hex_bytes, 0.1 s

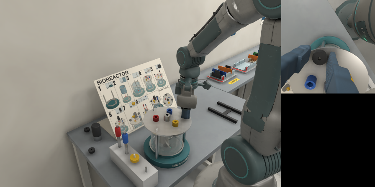R 160 513 713, -1 100 0, -23 0 -97, 36. Base. Camera 698, -2 49 87, 100 4 0

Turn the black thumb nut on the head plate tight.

8338038007F481552A985800800800
